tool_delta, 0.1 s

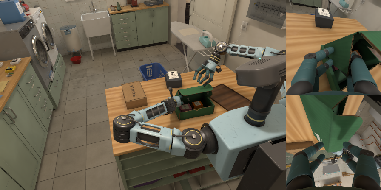R 296 627 902, -55 77 -31, 32 -15 -94, 46, tips 18 -31 131, 19 31 131, -19 31 131, -19 -31 131. L 160 751 885, 34 50 79, 93 -28 -23, 0, tips 19 9 131, 19 -6 130, -19 -7 130, -19 7 131. Base. Camera 1756, -5 62 79, 100 8 0

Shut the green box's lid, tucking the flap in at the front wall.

R485493522497496516501t500500500i500500500m500500501r500500500 L500499500499501500500t500484491i500510496m500514494r500479488
